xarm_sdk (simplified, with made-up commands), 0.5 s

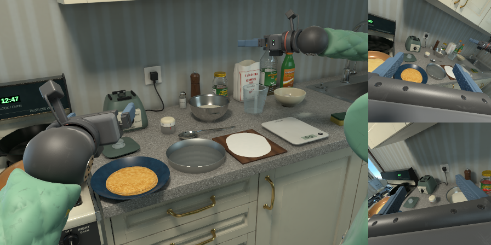R 663 -349 378, 97 21 -7, 21 -97 -9, 110. L 533 293 337, 72 -69 -7, -68 -72 14, 110. Base. Camera -19 564 561, 69 -61 -39, -67 -74 -4
right.set_servo_cartesian([662.5, -349.2, 377.5, -127.3, -83.1, -40.5])
right.set_gripper_position(850)
left.set_servo_cartesian([533.2, 292.9, 337.0, 117.5, -80.9, 18.9])
left.set_gripper_position(850)
base.move(0.0, 0.0, 0.0)

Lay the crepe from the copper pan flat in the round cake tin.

right.set_servo_cartesian([662.1, -349.3, 377.7, -127.6, -83.1, -40.2])
left.set_servo_cartesian([553.7, 300.4, 370.5, 115.5, -78.8, 22.4])
